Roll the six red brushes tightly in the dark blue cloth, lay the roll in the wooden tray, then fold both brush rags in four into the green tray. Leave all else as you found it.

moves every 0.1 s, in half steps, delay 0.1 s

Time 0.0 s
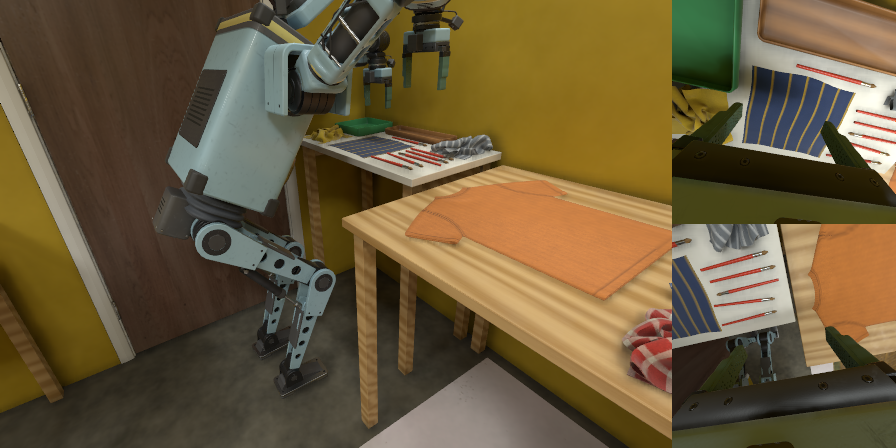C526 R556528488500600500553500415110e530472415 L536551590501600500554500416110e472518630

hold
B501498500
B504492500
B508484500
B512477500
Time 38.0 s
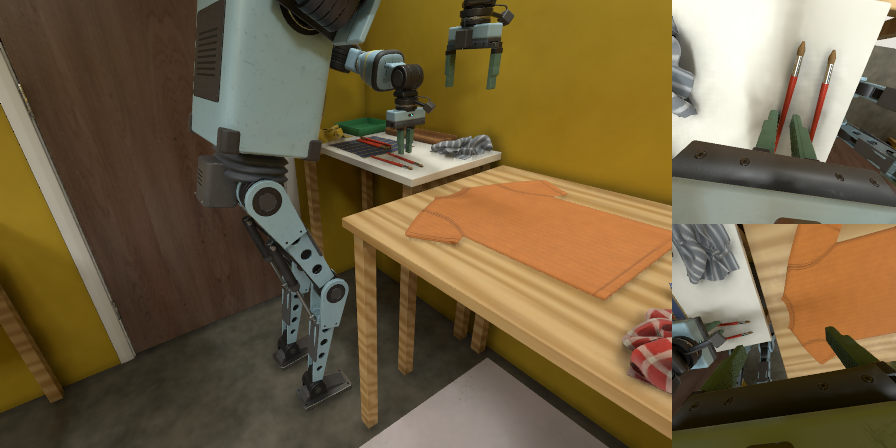C526 R580528474500600500554500416110e561434410 L550577518500600500411500455019e503507578

L500518500
L500522500
L500520500
L499514498
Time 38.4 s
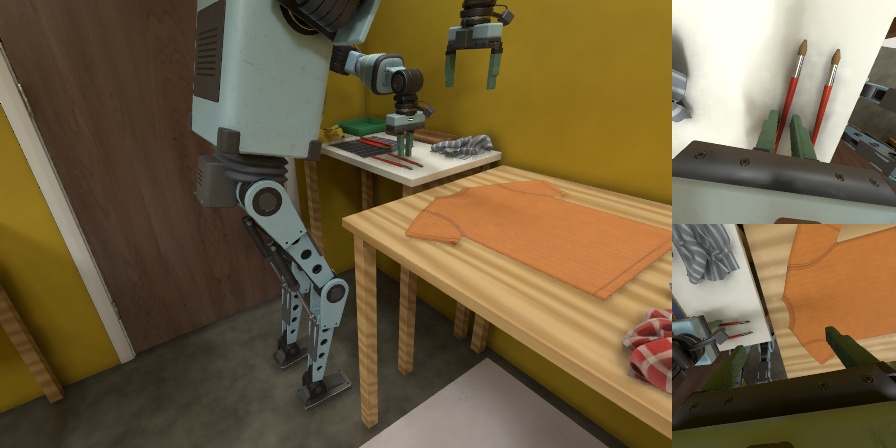C526 R580528474500600500554500416110e561434410 L550581518500600500411500455019e502509577

hold
L500502500
hold
hold
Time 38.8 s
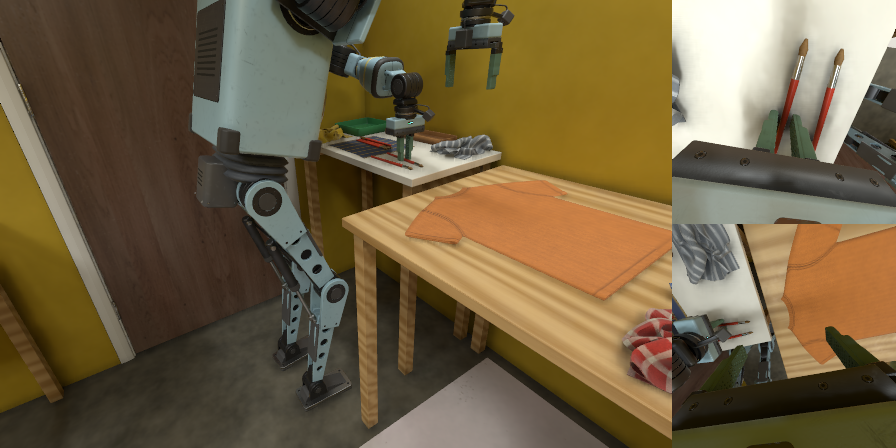C526 R580528474500600500554500416110e561434410 L550583518500600500411500455019e502510576

L500500500500500500496
hold
L500500500500500500496
hold
L500500500500500500497
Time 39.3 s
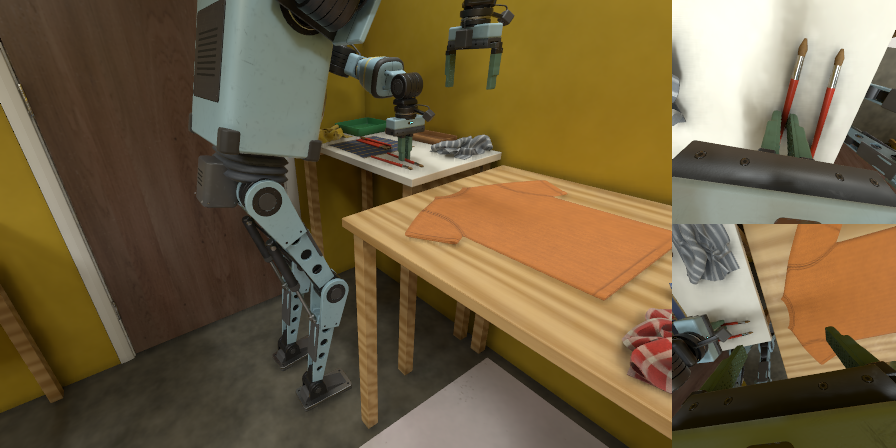C526 R580528474500600500554500416110e561434410 L550583518500600500411500455011e502510576

hold
hold
hold
L498484501
L498466507e503476516
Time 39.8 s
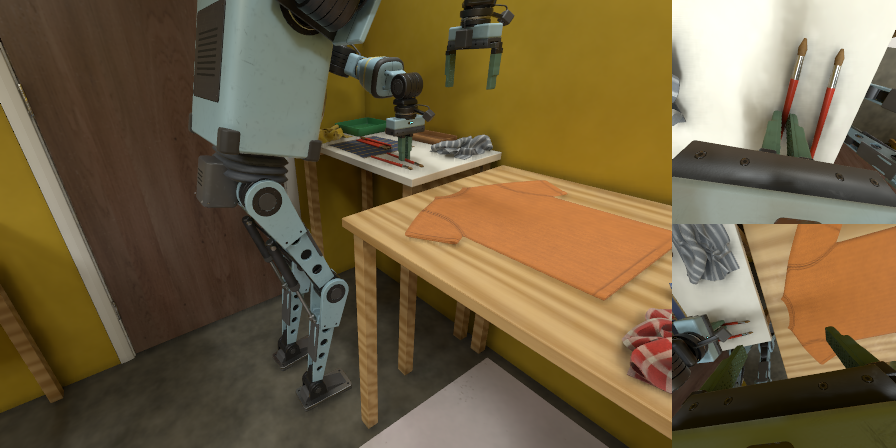C526 R580528474500600500554500416110e561434410 L550583518500600500411500455010e502510576

L491456526
L482456547500498500500
L476472567500496500500
L473490583500496500500
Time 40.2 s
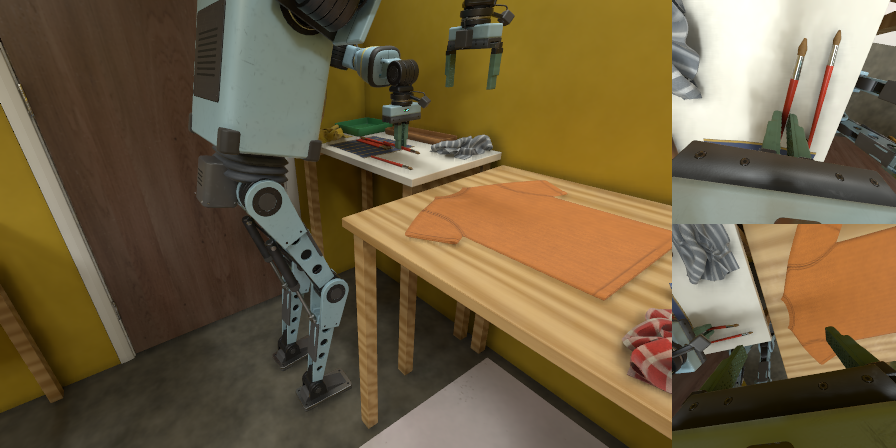C526 R580528474500600500554500416110e561434410 L547573525501600500411500454010e501505584

L470500588498496501500
L470498588500496500500e453486568
L470498588500496500500e450484565
L468498587500496500500e446486561
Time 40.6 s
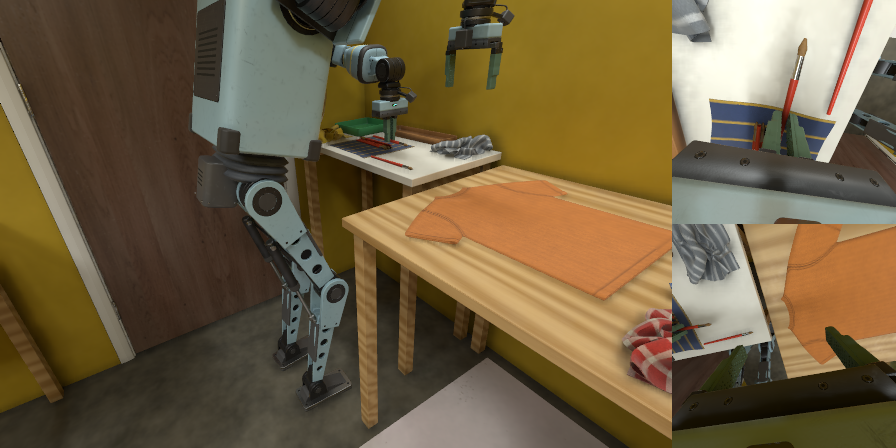C526 R580528474500600500554500416110e561434410 L540573545501600500413501451010e491502600

L468502587500496503500e444490558
L471500587501496502500e444488552
L470504583500496500500e444492545
L473508570500496500500e449494535
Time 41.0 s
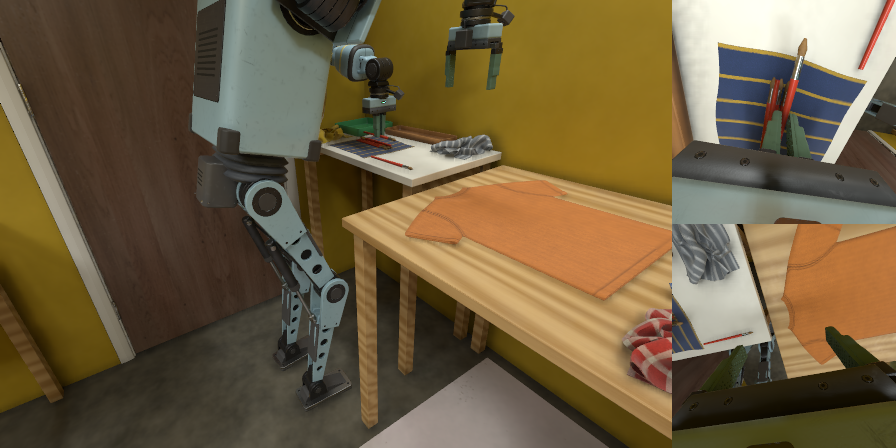C526 R580528474500600500554500416110e561434410 L534573564500600500414500449010e479500613

L479520549
L486528527
L495522512
L498514504
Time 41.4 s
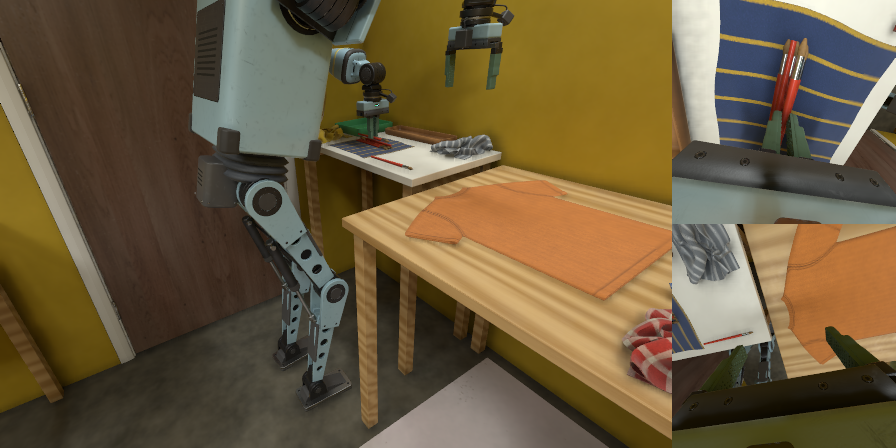C526 R580528474500600500554500416110e561434410 L530577574500600500415500447010e470500618

hold
L499502498
hold
hold
